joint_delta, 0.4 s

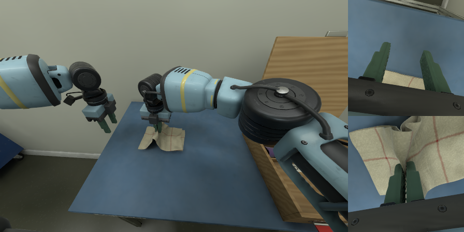R joints 127 -12 -106 55 -73 80 69, 545 106 59, 1 0 -100, -8 -100 0, 4. L joints 139 52 -111 102 101 -84 -44, 515 297 99, -1 0 -100, 100 0 -1, 44. Torso joints 380. Base. Head 5 42. Camera 207 7 449, 74 6 -67, 9 -100 0

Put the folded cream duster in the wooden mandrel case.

R550533529549520534511502 B500500500 E500500
